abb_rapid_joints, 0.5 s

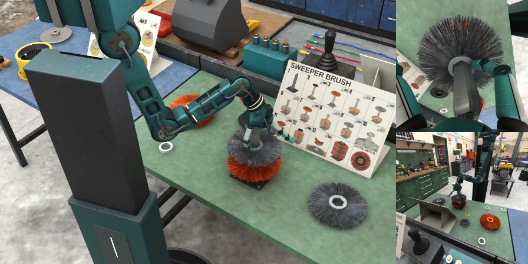R joints 50 7 107 -16 -83 -156, 302 -298 154, -3 9 -100, -23 97 9, 105, tips 0 -122 127, 26 15 152, -26 15 151. Torso joints 835. Base. Camera -794 -607 1217, 68 32 -66, 36 -93 -7
MoveAbsJ [49.6,7.2,106.7,-15.6,-82.8,-155.7], vmax, fine, tool0;
g_MoveTo 104.6;
Set_thumb [0.0,-122.5,126.7];
Set_index [25.6,14.8,151.7];
Set_middle [-25.7,14.8,150.9];
Set_torso [835.3];
Set_base [0.0,0.0,0.0];

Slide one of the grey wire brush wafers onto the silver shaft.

MoveAbsJ [55.2,20.2,87.6,-6.2,-92.6,-159.9], vmax, fine, tool0;
g_MoveTo 89.1;
Set_thumb [0.0,-121.7,126.8];
Set_index [-9.5,-5.3,128.6];
Set_middle [8.2,-5.1,128.5];
Set_base [0.1,0.0,0.0];
